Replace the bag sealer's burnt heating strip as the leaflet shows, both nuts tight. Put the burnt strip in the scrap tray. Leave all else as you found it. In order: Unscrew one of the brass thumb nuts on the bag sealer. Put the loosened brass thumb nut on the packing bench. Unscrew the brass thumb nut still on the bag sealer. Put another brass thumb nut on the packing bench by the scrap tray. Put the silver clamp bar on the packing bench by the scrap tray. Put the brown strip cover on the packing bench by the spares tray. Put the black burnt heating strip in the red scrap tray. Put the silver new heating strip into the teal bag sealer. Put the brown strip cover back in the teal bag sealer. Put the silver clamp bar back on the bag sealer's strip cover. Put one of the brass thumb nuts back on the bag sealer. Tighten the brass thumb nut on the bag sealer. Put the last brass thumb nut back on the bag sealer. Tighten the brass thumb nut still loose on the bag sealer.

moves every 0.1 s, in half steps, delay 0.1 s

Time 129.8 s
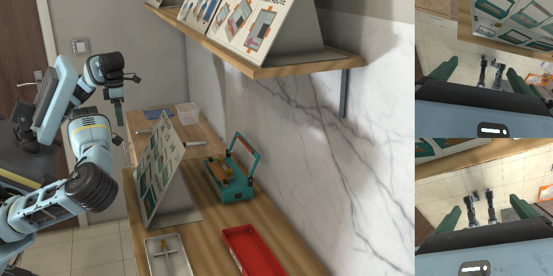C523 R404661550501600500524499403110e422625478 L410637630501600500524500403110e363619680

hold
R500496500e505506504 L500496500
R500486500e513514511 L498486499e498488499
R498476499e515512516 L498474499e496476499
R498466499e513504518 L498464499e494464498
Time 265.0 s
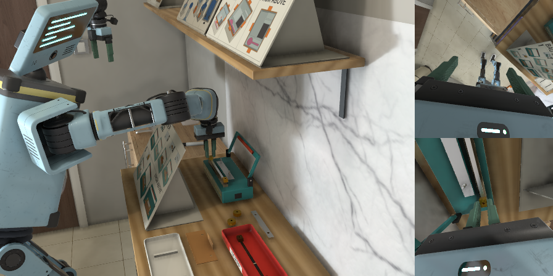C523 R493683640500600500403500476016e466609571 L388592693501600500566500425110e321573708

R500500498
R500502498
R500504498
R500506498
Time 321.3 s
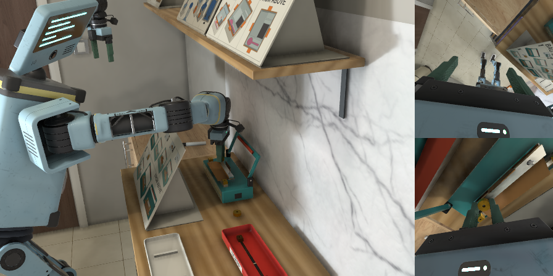C523 R503682630499600500450500414026e468613564 L388592692501600500566500425110e321573708

R500500500498618500500
R500500500498618500500
R500500500498618500500
R500500500498618500500e499492504
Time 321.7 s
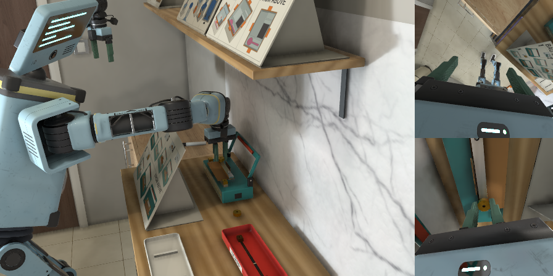C523 R503682630500600500400500495025e468612564 L388592692501600500566500425110e321573708

R500500500498618500500
R500500500498618500500
R500500500500620500500
R500500500500620500500e499488504
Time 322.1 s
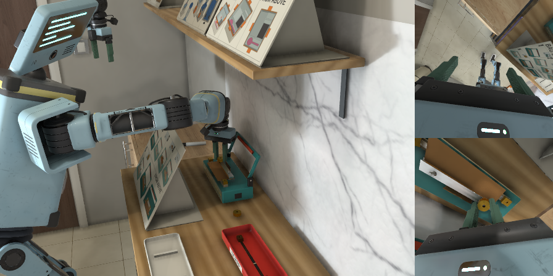C523 R503682630500600500433500575025e468611564 L388592692501600500566500425110e321573708

R500500500498618500500
R500500500498618500500
R500500500498618500500
R500500500498618500500
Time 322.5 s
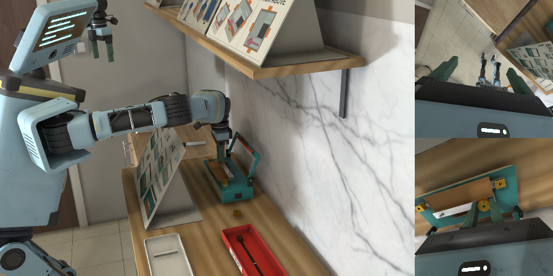C523 R503682631499600500505500600025e468609565 L388592692501600500566500425110e321573708

R500500500498618500500
R500500500498618500500e498488507
R500500500498618500500
R500500500496618501500
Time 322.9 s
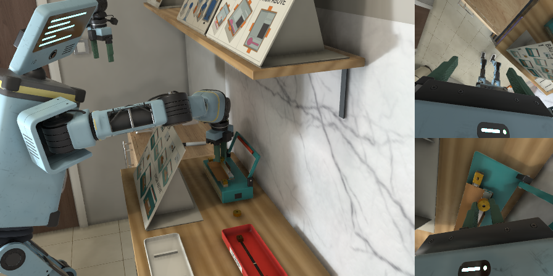C523 R503682631500600501587500550025e467607565 L388592692501600500566500425110e321572708

R500500500496608501500
R500500500498582500500
R500500500500552500500
R500500500500524500500
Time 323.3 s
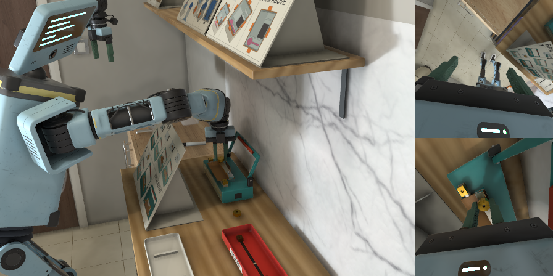C523 R503682631500600500600500490025e467606566 L388592692501600500566500425110e321573708

hold
hold
R500500500500500500510
R500500500500500500506
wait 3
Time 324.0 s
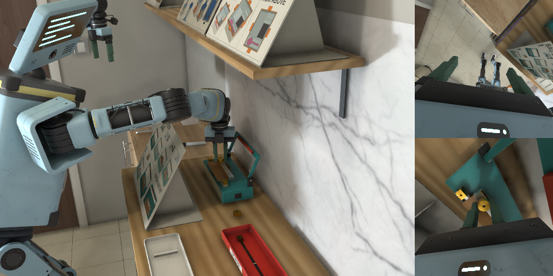C523 R503682631500600500599500487029e467606567 L388592692501600500566500425110e321573708

hold
R500500500500498500500
R500496500500482500500
R500490500500462500500
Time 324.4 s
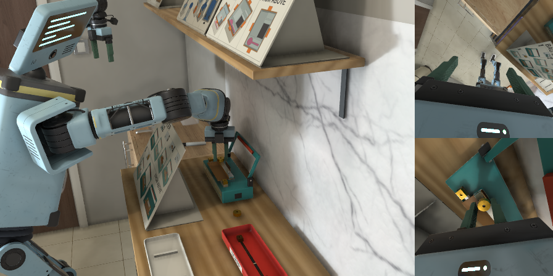C523 R503681631500600500600500497031e467606566 L388592692501600500566500425110e321573708

R500490500502430500500
R500494500502400500500
R500500498500386500500
R500500500500382500500e500502500
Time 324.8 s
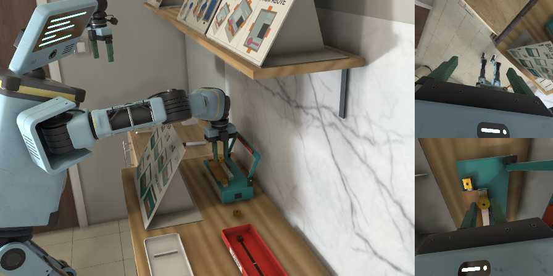C523 R503680630500600500583500556031e467607565 L388592692501600500566500425110e321573708

R500500500502382500500
R500500500502382500500
R500500500500382500500
R500500500500382500500
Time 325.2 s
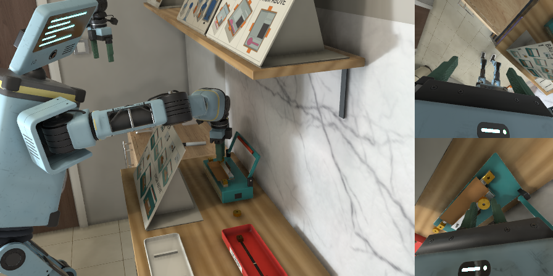C523 R503680630500600500509500600031e467608565 L388592692501600500566500425110e321573708

R500500500502382500500
R500500500502382500500
R500500500502382500500
R500500500502382500500e502504501
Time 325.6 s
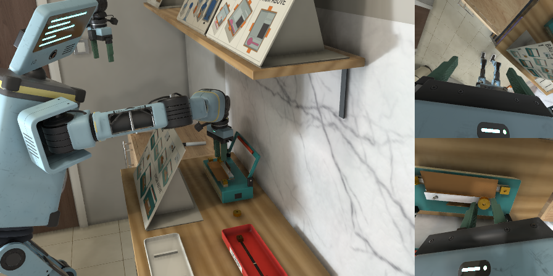C523 R503680630500600500421500561031e468610564 L388592692501600500566500425110e321573708

R500500500500382500500
R500500502500382500500
R500500502502382500500
R500500500502382500500
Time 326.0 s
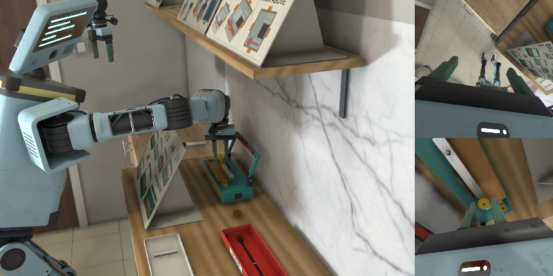C523 R503680631500600500401500489031e468611564 L388592692501600500566500425110e321573708

R500500498502382500500e502500500
R500500500500382500500
R500500502500382500500
R500502500500382500500
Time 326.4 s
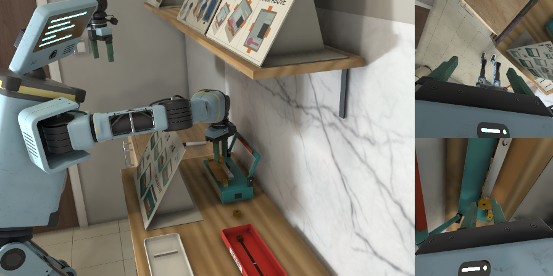C523 R503680631500600500446500416031e468612564 L388592692501600500566500425110e321573708

R500500500502382500500
R500500498502382500500
R500500500500382502500
R500500500500384500500e499498502
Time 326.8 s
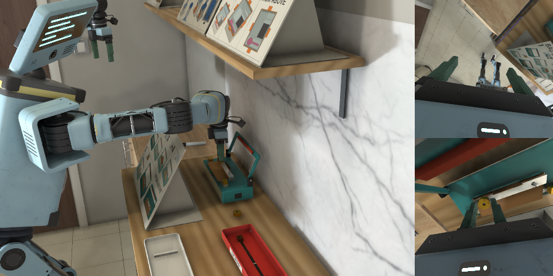C523 R503680630499600500532500405031e468614563 L388592692501600500566500425110e321573708

R500504500502406500500
R500510500502434500500
R500512498500464500500
R502504500500488500469
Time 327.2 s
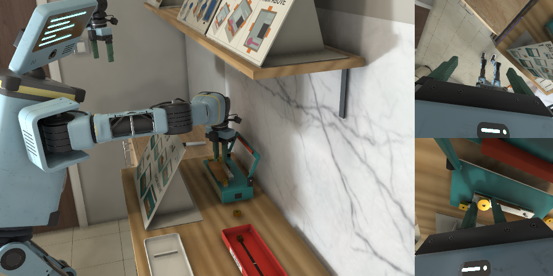C523 R503682630500600500575501434031e468614563 L388592692501600500566500425110e321573708

R500500500500498500500
R500500500
hold
R500500500500504500500
R500500500498540500500
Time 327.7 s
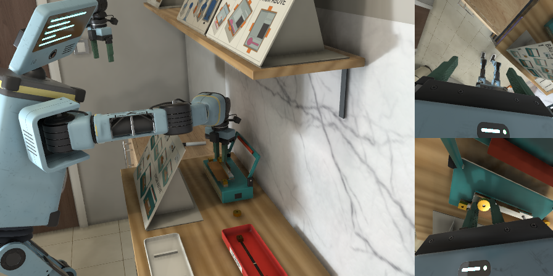C523 R503682631499600500575501434026e468614563 L388592692501600500566500425110e321573708

R500500500498586500500
R500500500498610500500
R500500500498614500500
R500500500498616500500e500492502
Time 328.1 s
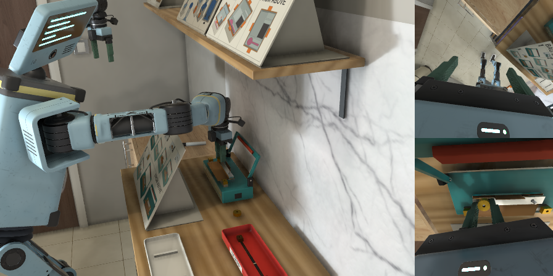C523 R503682630499600500511500401026e468614563 L388592692501600500566500425110e321573708

R500500500498618500500
R500502500498616500500
R500502500498616500500
R500502500498616500500
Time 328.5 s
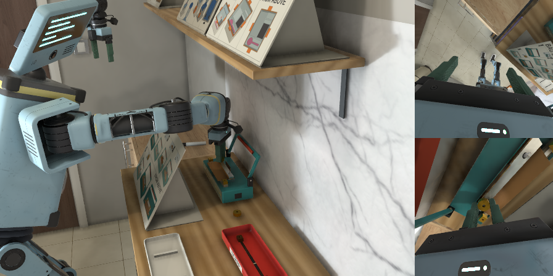C523 R503682630500600501431500428026e468613563 L388592692501600500566500425110e321573708

R500502500496616501500e498490507
R500502500496616501500
R500502500498616500500
R500502500500616500500
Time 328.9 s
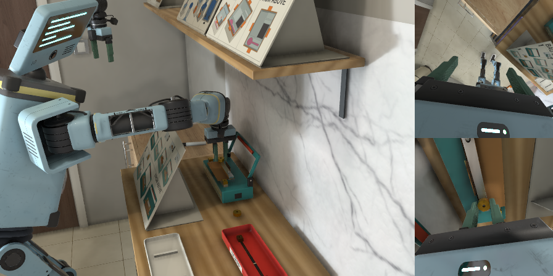C523 R503682630500600500400500496026e468612564 L388592692501600500566500425110e321573708

R500502500500616500500
R500502500498618500500
R500502500498618500500e498490507
R500502500498616500500
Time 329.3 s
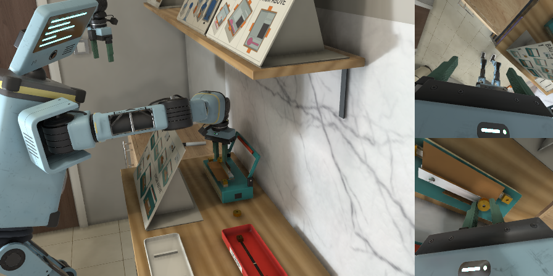C523 R503682630500600500433500574026e468610564 L388592692501600500566500425110e321573708

R500502500498614500500
R500502500498594500500
R500502500498566500500
R500502500500550500500
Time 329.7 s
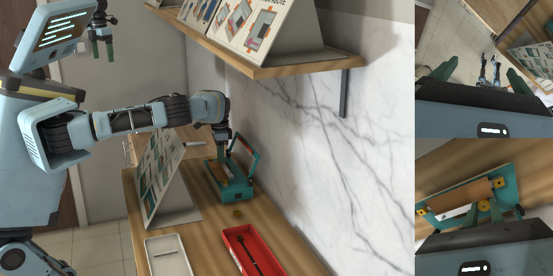C523 R503682631500600500502500600026e468609565 L388592692501600500566500425110e321573708

R500502500500546500500
R500502500498546500500
R500502500498546500500
R500502500500546500500
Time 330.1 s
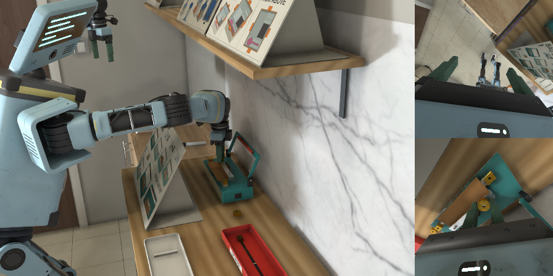C523 R503682631500600500540500591026e468609565 L388592692501600500566500425110e321573708

R500502500500546500500
R500502500498546500500e497492505
R500502500498546500500
R500502500500546500500
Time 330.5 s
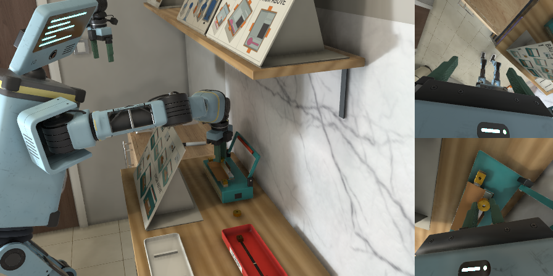C523 R503682631500600500566500575026e467608565 L388592692501600500566500425110e321573708

R500500500500546500500
R500500500498548500500
R500500500498548500500
R500500500500536500500
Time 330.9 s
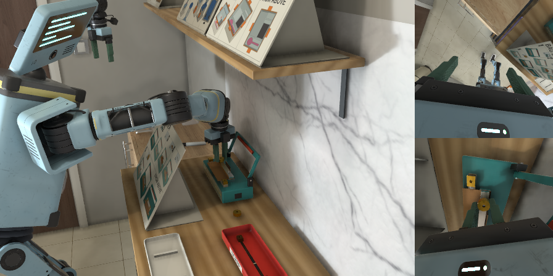C523 R503682631500600500588500548025e467607566 L388592692501600500566500425110e321573708

R500500500500522500500
R500500500500516500500
R500500500500516500500
R500500500500518500500
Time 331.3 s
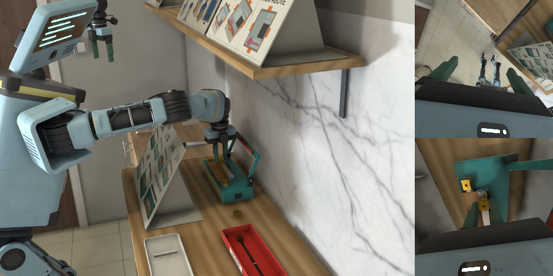C523 R503682631500600500595500531024e467607566 L388592692501600500566500425110e321573708

R500500500500518500500
R500500500500500500500
hold
hold
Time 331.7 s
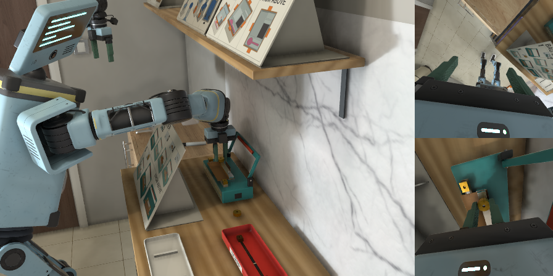C523 R503682631500600500596500527024e467607566 L388592692501600500566500425110e321573708

hold
hold
R500500500500498500510
R500500500500498500507
hold
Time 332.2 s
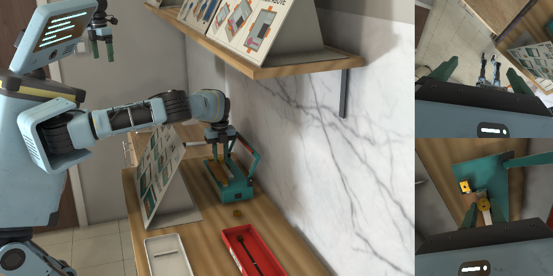C523 R503682631500600500596500527034e467607566 L388592692501600500566500425110e321573708

R500490500
R500474500500500500505
R500466494500488500500
R504470483500470500500
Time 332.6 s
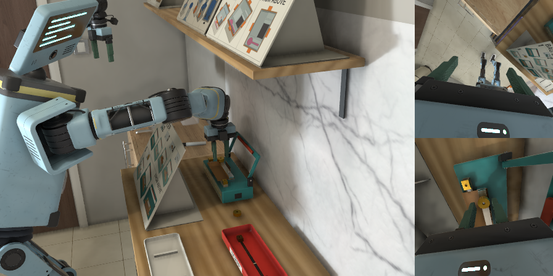C523 R503677630500600500594500534036e467605565 L388592692501600500566500425110e321573708

R506480466500446500500
R509490452500424500500
R509498444500410500500
R508500440500404500500
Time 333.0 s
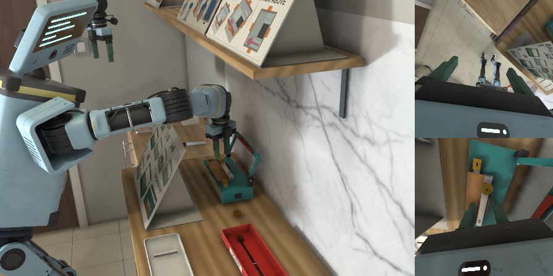C523 R505675621500600500567500575036e469603555 L388592692501600500566500425110e321573708

R509500440500402500500
R510500442500400502500e501498446
R508500442500402502500
R508500442502402500500
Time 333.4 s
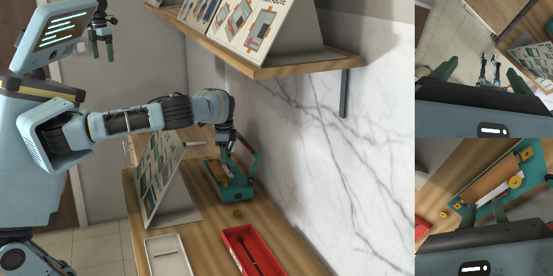C523 R507675608500600500499500600036e470604543 L388592692501600500566500425110e321573708

R509502440502402500500
R509500440500402500500
R509500440500400500500
R508500442500400500500e492502452
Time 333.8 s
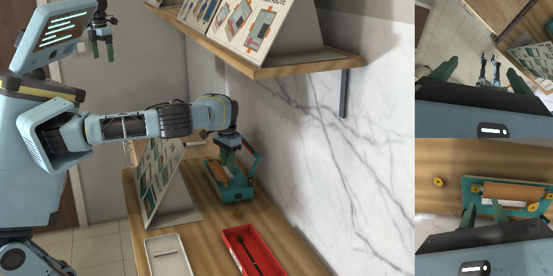C523 R508675595500600500432500573036e469606530 L388592692501600500566500425110e321573708

R510500442500402500500e491502455
R510498442500402500500e488502453
R509500440500402500500
R508500442500402500500
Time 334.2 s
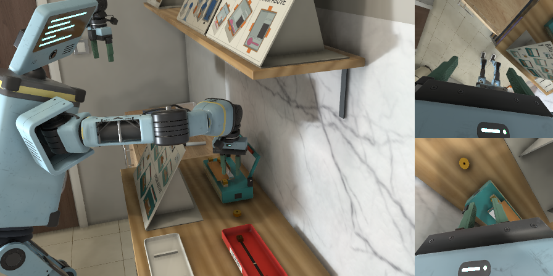C523 R511675582500600500400500508036e467607520 L388592692501600500566500425110e321573708

R508500442500402500500
R508502444500400500500
R507506447500400500500
R508510450500402500500e489502472
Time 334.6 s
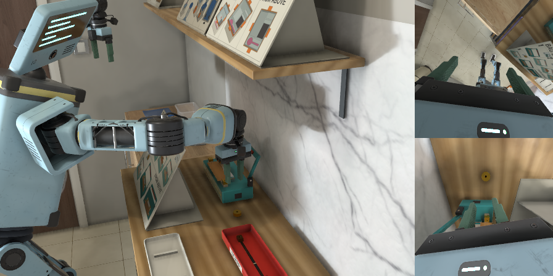C523 R512676570500600500421500438036e464609511 L388592692501600500566500425110e321573708

R508518457500402500500
R506524466500402500500
R502536477500404500500
R501544489500406500500
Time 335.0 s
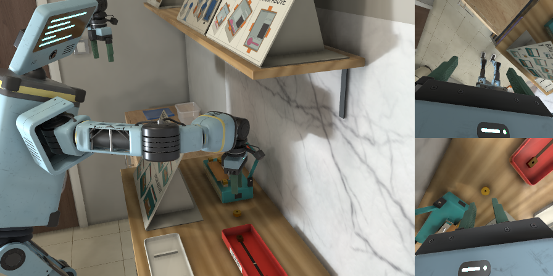C523 R514681562500600500483500402036e462611507 L388592692501600500566500425110e321573708

R501544498500418500500
R500536500500436500500
R500528500500462500500
R500522500500484500500
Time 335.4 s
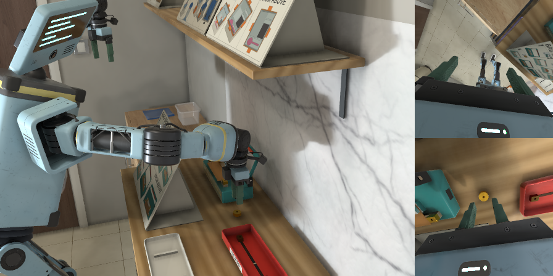C523 R514689562500600500530500405036e463614508 L388592692501600500566500425110e321573708

R500514500
R500506500
hold
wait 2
R498514500
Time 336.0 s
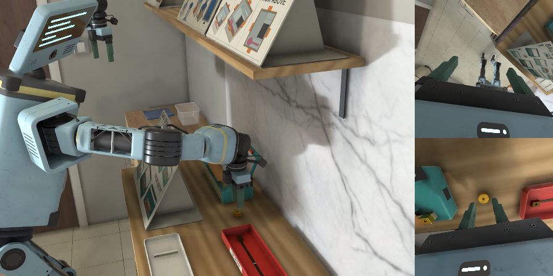C523 R514691562500600500532500405036e463614509 L388592692501600500566500425110e321573708

R496528501e501500504
R496534499
R498532500502500500500
R498532500
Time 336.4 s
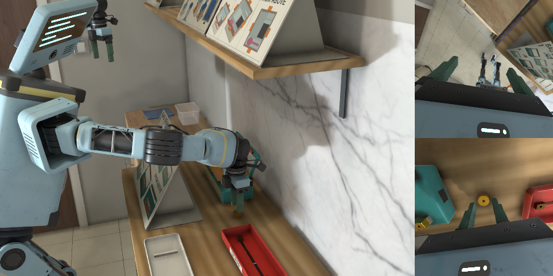C523 R513698562500600500532500405036e463615510 L388592692501600500566500425110e321573708

R498524500
R500512500
hold
hold
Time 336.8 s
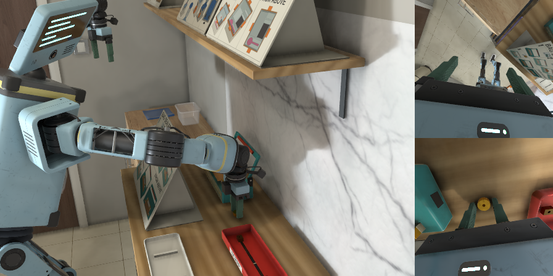C523 R513701562500600500532500405036e464616511 L388592692501600500566500425110e321573708

R500500500500500500464
hold
hold
hold
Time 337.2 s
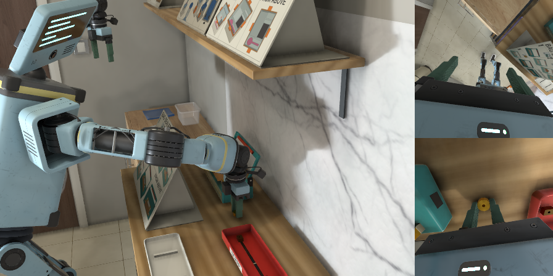C523 R513701562500600500532500405024e464616511 L388592692501600500566500425110e321573708

hold
hold
R500484500
R500462500
R500434500
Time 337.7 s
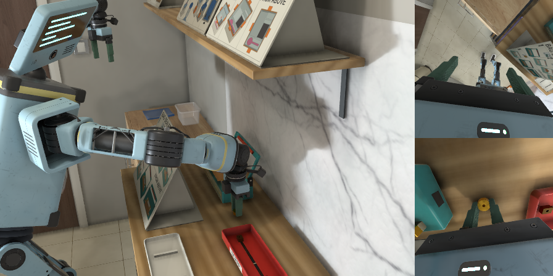C523 R513697562500600501532501405024e463615509 L388592692501600500566500425110e321573708

R499416504
R495410522498496500500
R491416548498492500500e506470517
R484442576500486500500e520472545
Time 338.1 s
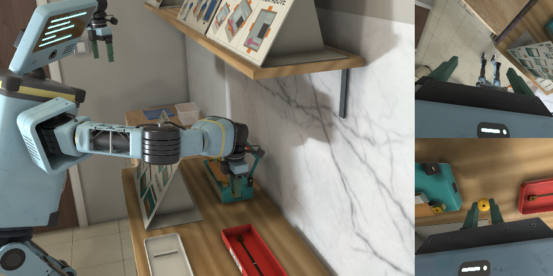C523 R512679567500600500534500406024e463610509 L388592692501600500566500425110e321573708

R479472596500482500500
R478492607500480500500
R478500607500480500500
R478500601500482500500
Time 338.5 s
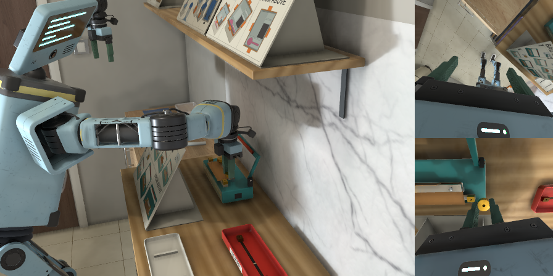C523 R507675589500600500547500412024e468608524 L388592692501600500566500425110e321573708

R481502587500484500500
R486508559502490500500
R491514531502494501500e505500528
R499510511
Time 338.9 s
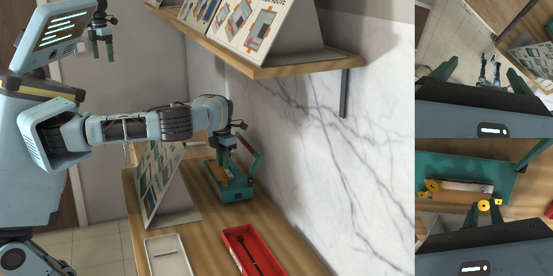C523 R504677602500600500555500417024e470608535 L388592693501600500566500425110e321573708

R500502502500500500500
R500500500
hold
hold
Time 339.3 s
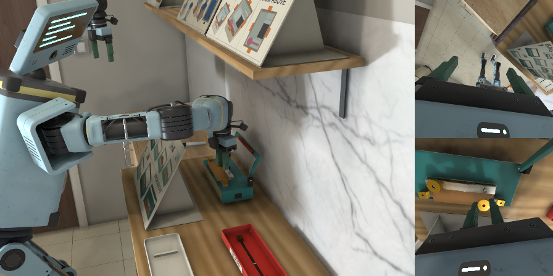C523 R504677603500600500555500416024e470608535 L388592692501600500566500425110e321573708

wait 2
R504500501
R509500502
R511502501
R513502501
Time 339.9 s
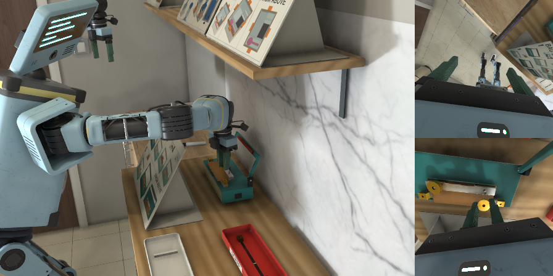C523 R505677603500600500555500416024e470608536 L388592692501600500566500425110e321573708

R511502501
R511502501
R511502503
R511504503
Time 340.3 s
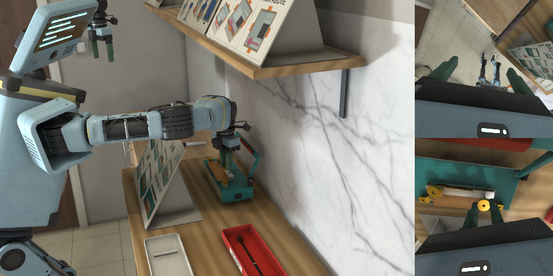C523 R508678603500600500555500416024e470608538 L388592692501600500566500425110e321573708

R511506501
R506506500
R502508501
R500512500
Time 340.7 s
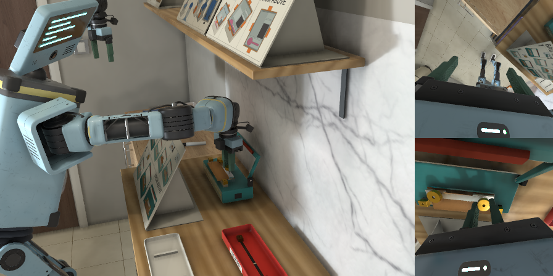C523 R509679604500600500555500416024e470609539 L388592692501600500566500425110e321573708

R500512500
R500512500
R500510500
R500500500
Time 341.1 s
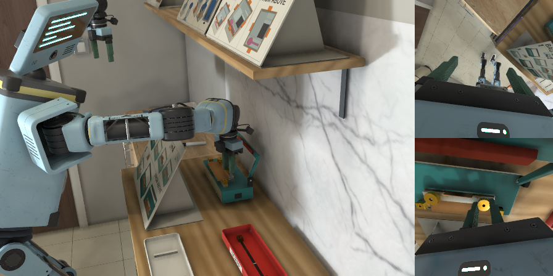C523 R509681604500600500555500416025e470610540 L388592692501600500566500425110e321573708

hold
hold
hold
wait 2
R500500500500506500500
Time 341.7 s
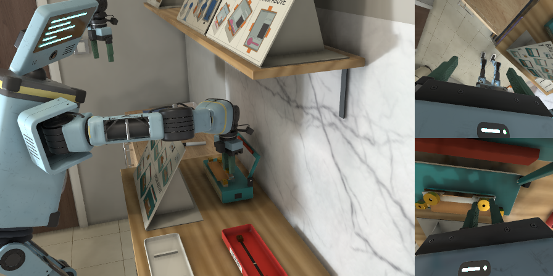C523 R509681604500600500555500416024e470610540 L388592692501600500566500425110e321573708

R500500500500534500500
R500500500500566500500
R500502500500594500500
R502502500500610500500
